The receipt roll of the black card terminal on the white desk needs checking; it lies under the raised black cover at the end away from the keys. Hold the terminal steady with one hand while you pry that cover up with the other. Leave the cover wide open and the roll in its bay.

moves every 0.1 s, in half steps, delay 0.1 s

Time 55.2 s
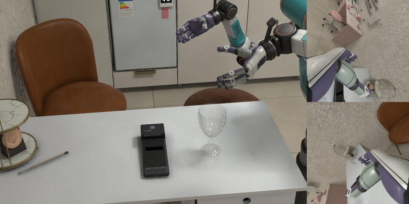C532 R533694690467505406412535533093t515490622i521603619m504605623r487605619l472601598e607753751 L547664561402508518513457589093t515510622i521397619m504395623r487394619l472398598e658653525

hold
Lt500502500i500498499m500499500
Lt500509498i500490495m500494497r500497499l500499500
Lt498518493i500480488m500485491r500491495l499494496
Lt500522487i500476482m500479485r500480487l499489492
Lt502518486i500484486m500481485r500480485l498484485
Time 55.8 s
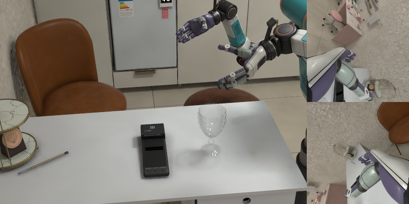C532 R533694690467505406412535533093t515490622i521603619m504605623r487605619l472601598e607753751 L547664561402508518513457589093t514523618i521382612m504385617r487388617l471395596e658653525

Lt500510489i500493492m500490490r500485488l498485485
Lt500504495i500497496m500494494r500495494
Lt499501498i500499498r500495495
Ll499497495
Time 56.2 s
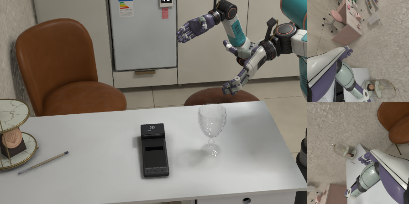C532 R533694690467505406412535533093t515490622i521603619m504605623r487605619l472601598e607753751 L547664561402508518513457589093t515537606i521370600m504370604r487371603l469379580e658653525

Rt507504501i500503499m500501500
Rt534523501i501509496m500510498r500504498
Rt556553489i503523487m500522492r498514493l497504497
R502498500t551578469i505529479m500531485r497523486l494509493 L502498500
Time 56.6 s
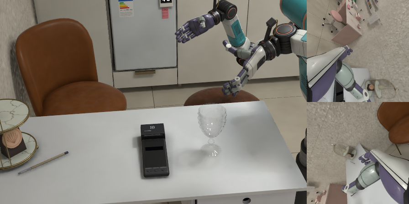C532 R533694690467505406412535533093t537502624i522609617m504611622r487608618l472602598e607753751 L547665561402508518513457589093t515537605i521370599m504368603r487367600l468376577e658653525

Rt515586455i504526478m501534477r496529478l491515487
R500500500t488564462r497520483l492515485 L500500500
Rt479536479i501504496m500509492l495506494
Rt486514491i500497503m500499500r499505495l498502497
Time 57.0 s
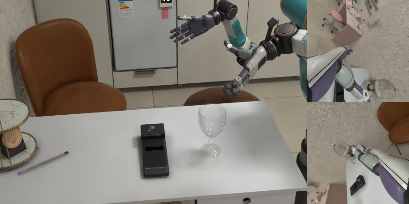C532 R533694689467505406412535533033t567595579i526639594m505648599r483638597l462618584e607753751 L547665561402508518513457589093t515537605i521370599m504368603r487367600l468376576e658653525

Rt494503499i499484513m500490509r500499501l499499501 L500498502
Rt501498502i498467516m500472516r501484511l501493506
Rt504496503i498458511m500457515r503463517l503478512 L502498498
Rt504496503i498469504m500459507r503459513l505466511
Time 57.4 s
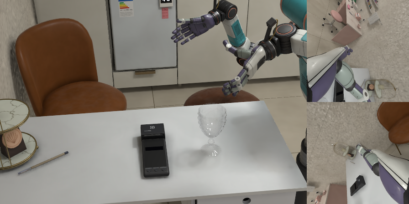C532 R533694689467505406412535533006t560601576i525615610m504629613r484630603l462614588e607753751 L547665561402508518513457589093t515537605i521370599m504368603r487367600l468376576e658653525

Rt503496503m500475501r502466504l504470506
Rt502497503i499493499m500489499r501481500l503482501
Rt502498501i500496499m500495499r500491499 L500500500
Rr500496499l501495499 Lr500502501l500501501
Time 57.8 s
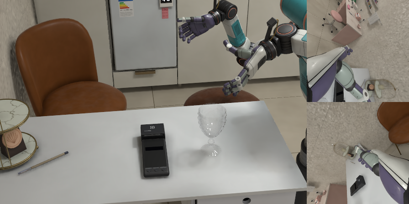C532 R533694689467505406412535533000t563597580i523591610m505595617r486589611l466580597e607753751 L547664561402508518513457589093t515537605i521370599m504368603r487367600l468376576e658654525

R495502493505496507500 L496506501494506497500t500497502i500503504m500504504r500505505l501503504
R487506483513488517500l500498499 L487516502485514491500t500493505i500507507m500507507r500508507l502505507
R480512468524480525500 L475526501476522487500t500491508i500510509m500510509r500510509l503507509
R474518456530474534500 L465538503469528484500t500489508i500511508m500511508r500511509l502507508
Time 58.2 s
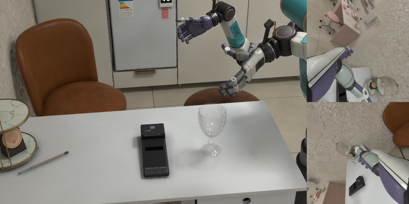C532 R531695687472509404408525529000t565596580i523589610m505593616r486587611l467577596e606754750 L545667561404514524518464591093t515533608i521374604m504373608r487374605l469380582e658655524

R469522449531470539500 L460548506465532481500t500489507i500507505m500506505r500506505l501505506
R468526445533470539500 L458552506465532479500t500495503i500506504m500505504r500505503l501504504
R467528441533470539500 L456556508465532479500m500503503l501504503
R465530438533470539500 L453560509465532479500r500502501
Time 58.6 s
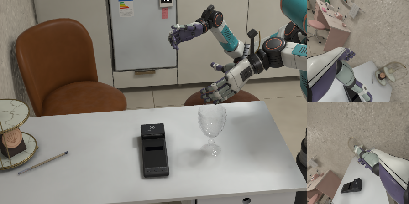C532 R525701675489528405401492509000t565596580i523589610m505593616r486587611l467577596e602753747 L536679563415536539536484592093t515522616i521384611m504382616r487382612l471387589e654656523

R465532438533472539500 L451564509465534479500t500499500i500501501l500501501
R466536434533472539500 L449568508465534481500m500501500
R464538432533470539500 L449572510465532481500t500497501i500503501m500502500
R464540432533470539500 L449574512465532479500t500499500i500501500m500500499
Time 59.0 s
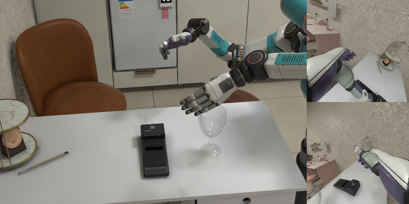C532 R517710661499551414409464481000t565596580i523589610m505593616r486587611l467577596e593751741 L526695566434560546557501582093t515521617i521386613m504385617r487384613l472388591e644652526

R466544432533472539500 L449576512465532479500i500499500m500499500
R467546430533472539500 L449578512465532481500m500499500e419496529
R467548430533470539500 L447580512465532481500i500499500e417520517
R467550430533470539500 L449582512465532481500e416532514
